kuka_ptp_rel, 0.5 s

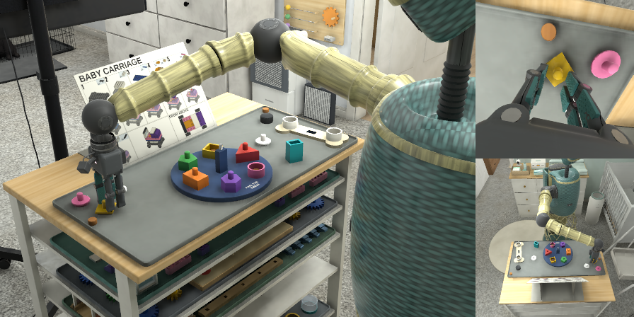R joints 102 26 69 84 103 75 -8, 846 -32 38, 0 0 -100, 89 -46 0, 36. Torso joints 543. Base. Camera -17 1060 871, 37 -80 -47, -91 -41 -2

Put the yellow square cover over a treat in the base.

PTP_REL {A1 0.06, A2 -0.02, A3 -0.02, A4 0.03, A5 0.03, A6 0.12, A7 0.04}
GRIP(2.0)
